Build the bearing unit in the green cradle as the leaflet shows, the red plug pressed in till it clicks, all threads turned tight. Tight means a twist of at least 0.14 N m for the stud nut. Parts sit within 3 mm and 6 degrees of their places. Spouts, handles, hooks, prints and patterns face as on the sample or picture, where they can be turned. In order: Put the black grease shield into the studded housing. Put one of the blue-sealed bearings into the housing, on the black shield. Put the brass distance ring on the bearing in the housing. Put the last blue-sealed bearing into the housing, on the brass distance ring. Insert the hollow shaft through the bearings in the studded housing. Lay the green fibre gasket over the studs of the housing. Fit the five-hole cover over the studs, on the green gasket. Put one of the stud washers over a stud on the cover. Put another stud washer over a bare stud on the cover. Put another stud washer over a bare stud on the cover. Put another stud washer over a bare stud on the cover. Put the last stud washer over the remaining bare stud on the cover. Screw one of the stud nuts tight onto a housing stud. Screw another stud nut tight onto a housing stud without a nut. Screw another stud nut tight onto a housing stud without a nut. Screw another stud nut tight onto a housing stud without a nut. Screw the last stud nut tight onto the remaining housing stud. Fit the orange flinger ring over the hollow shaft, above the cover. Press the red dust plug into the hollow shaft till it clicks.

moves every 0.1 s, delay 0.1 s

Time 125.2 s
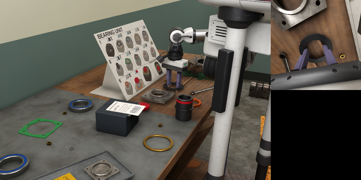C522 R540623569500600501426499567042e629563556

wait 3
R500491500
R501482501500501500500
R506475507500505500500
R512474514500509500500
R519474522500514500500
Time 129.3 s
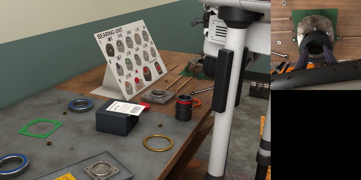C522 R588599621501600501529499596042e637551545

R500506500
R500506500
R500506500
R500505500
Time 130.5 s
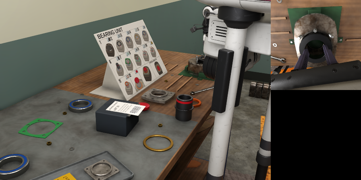C522 R588606621501600500529499596042e638554545

R500505500
R500506500
R500506500
R500506500
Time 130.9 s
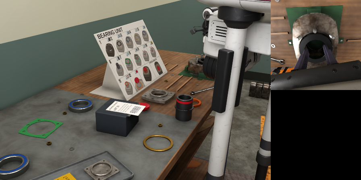C522 R588609621501600501529499596042e638555545

R500506500
R500506500
R500506500
R500506500
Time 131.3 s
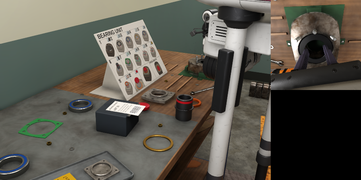C522 R588611621501600501529499596043e638557545

R500506500
R500505500
R500505500
R500505500
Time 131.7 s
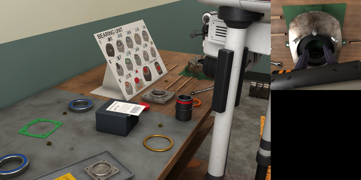C522 R588614621501600501529499596043e638558546

R500506500
R500506500
R500506500
R500506500
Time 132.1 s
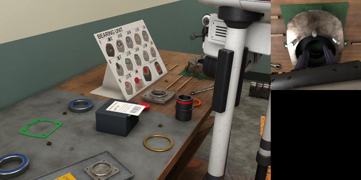C522 R588617621501600501529499596043e639559546

R500506500
R500506500
R500505500
R500505500
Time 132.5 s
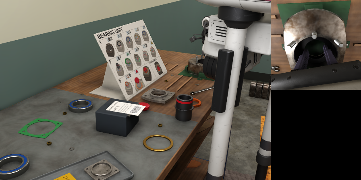C522 R588619621501600500529499596043e639560546

R500505500
R501506500
R501506500
R500505500
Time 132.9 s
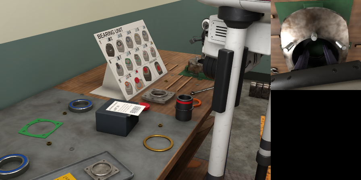C522 R588621621501600501529499596043e639561546

R500504500
R500503500
R500504500
R500505500
R500500500
hold
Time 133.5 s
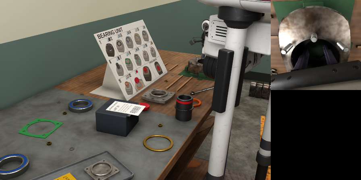C522 R588622621501600501529499596043e639562546

hold
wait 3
R500500500500500500490
hold
hold
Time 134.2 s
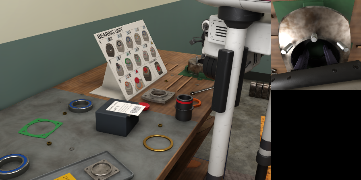C522 R588622621501600501529499596043e639562546

hold
hold
hold
R500499500
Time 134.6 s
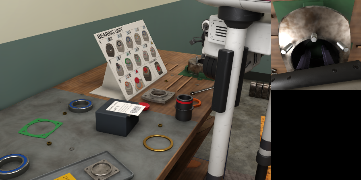C522 R588622621501600500529499596033e639562546

R500490500
R500478500
R500462499
R499453499
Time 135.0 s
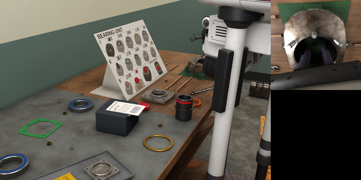C522 R588617621501600501529499596033e639560546

R497453497
R493461493500500500496
R484473481
R473484469
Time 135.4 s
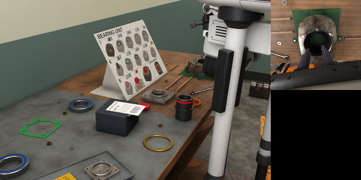C522 R585598617501600501529499596033e637550544

R463494458
R459498453500501500500
R456501450499501500500
R456501449
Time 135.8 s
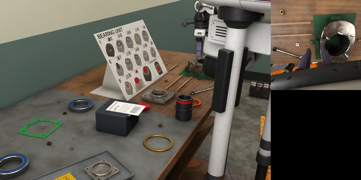C522 R572596602501600502530498595029e638547541

R455501449
R455501449
R455501449
R456501449e484498518
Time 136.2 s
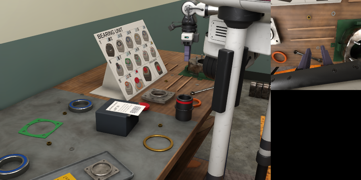C522 R552596579501600502530498595029e634541543

R455501450499501501500e479505526
R455501450e473500527
R456501450e465501531
R456500449e459499532
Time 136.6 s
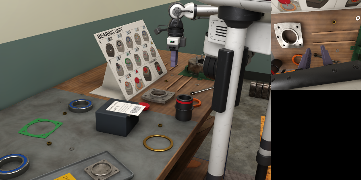C522 R536597562501600501531499595029e627541551

R456500450e451499533
R456500450e443499533
R456500450500501500500e435500532
R456501450e428501528
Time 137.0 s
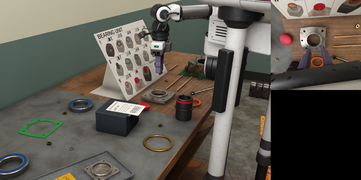C522 R519597541501600501531499595029e608540564

R456501451e422506524
R456500451e420503515
R455500451e420500507
R455500450e418502499
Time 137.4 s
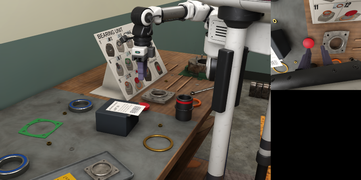C522 R501597521501600501532498595029e578541573

R456500450e420501491
R456500450e421508486
R456500450e426506479
R456500449e432501472
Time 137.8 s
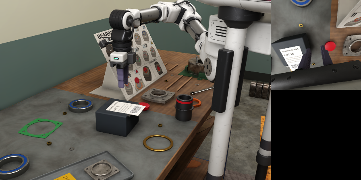C522 R483597501501600501532499595029e545542570

R456500450500501501500e439493465
R455500450e444494462
R455500450e447497459
R455500451
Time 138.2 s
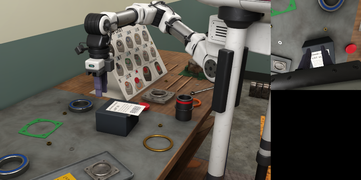C522 R466597481501600501533499595029e519541557

R455500451
R455501450499500501500
R455503450
R455506451
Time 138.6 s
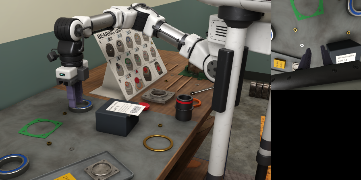C522 R448598461501600501533499594029e500541537

R455511452
R455515452
R456519453500501502500
R457522454
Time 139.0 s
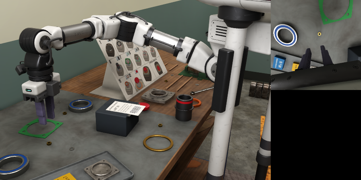C522 R431603441501600501533499594029e487546514

R458526456
R461528459499500501500
R469525469
R478518479
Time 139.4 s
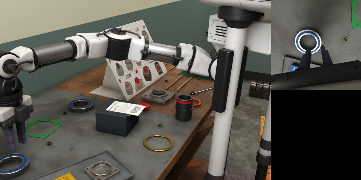C522 R415613423501600501534499594029e481555488

R488509491
hold
R498500502
hold
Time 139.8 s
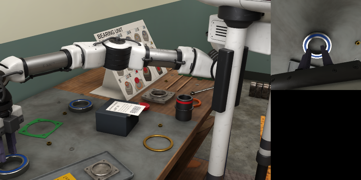C522 R412617419500600501534499594029e481560476

hold
R501505501
R502510502
R502515503
R501516502
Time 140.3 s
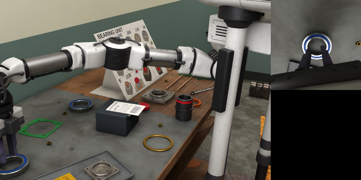C522 R412618420500600501534499594029e481560478

R501515501
R500512500500500500531
R500507500
R500504500
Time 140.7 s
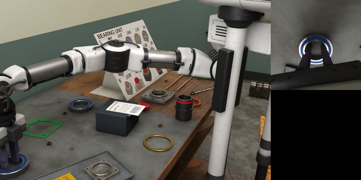C522 R412624420500600501534499594029e480563479

hold
hold
hold
hold
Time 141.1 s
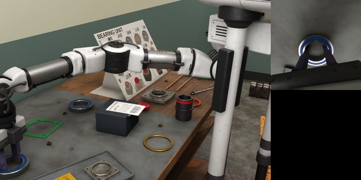C522 R412625420500600501534499594041e480563479

hold
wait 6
R500492500
R502483501
R507474507
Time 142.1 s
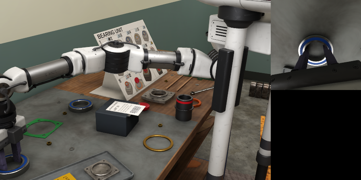C522 R412625420500600501534499594042e480563479

R515471516
R524472528
R532473537
R537474542
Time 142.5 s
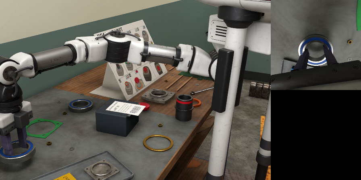C522 R417615426500600501534499594042e481556490

R539475544
R539477544
R540480545
R540482545501500499500
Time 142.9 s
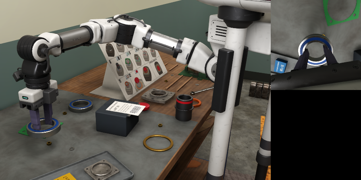C522 R432605443499600500534500594043e487547515

R541485546e530489550
R541487546
R541490546e534503551
R541492546e534511549
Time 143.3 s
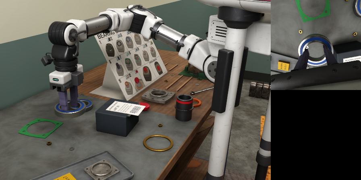C522 R448599461499600501534499594043e499542536

R541494547e538511547
R542497548e544506544
R542498547
R542499546
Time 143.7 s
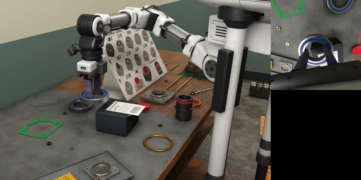C522 R464597480499600501534499594043e514545555

R541499547
R541499547e562502530
R541498547
R541498547
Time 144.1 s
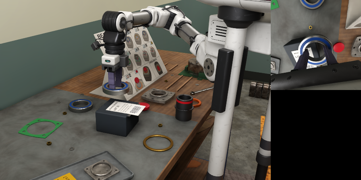C522 R481597498499600501534500594043e537547569

R541499547
R541499547
R541498547e572513506
R541498547e577503497
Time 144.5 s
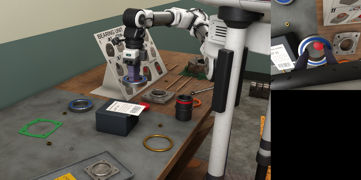C522 R497597517499600501534499594043e564551576

R541499547e577499489
R541499547e573503484
R541499546e571501478
R541498546499500500500e566501473
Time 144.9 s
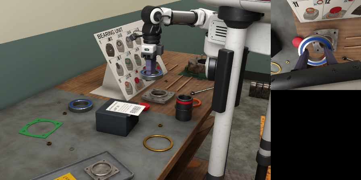C522 R514597536500600501534499594043e594553574

R541498547e561496468
R540498547e552501469
R540499547e545497468
R540499547e538496469
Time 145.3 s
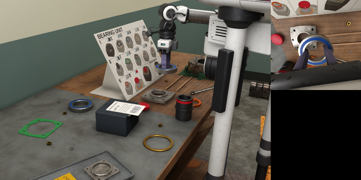C522 R532597557500600500534500594043e623554559

R540498547
R540498547e526499475
R540498547e521493476
R541498547501501500500e516495480
